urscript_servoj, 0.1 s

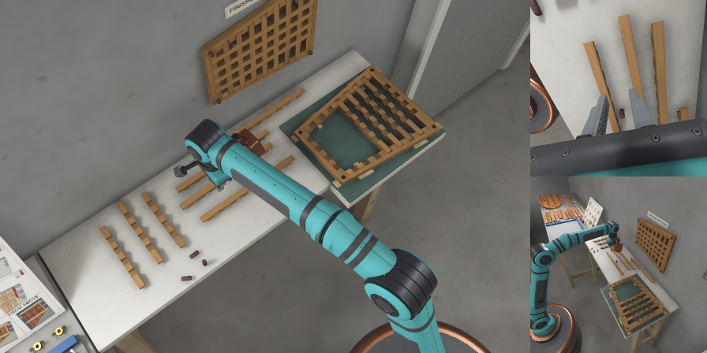R joints -5 19 76 0 85 102, 849 71 96, 0 0 -100, 99 -12 0, 31. Camera 268 433 1419, 33 -32 -89, -70 -71 -1
servoj([-0.0911, 0.3330, 1.3259, -0.0052, 1.4755, 1.7865])
rq_move(183)

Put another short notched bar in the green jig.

servoj([-0.1745, 0.3934, 1.2380, 0.0005, 1.5014, 1.8691])
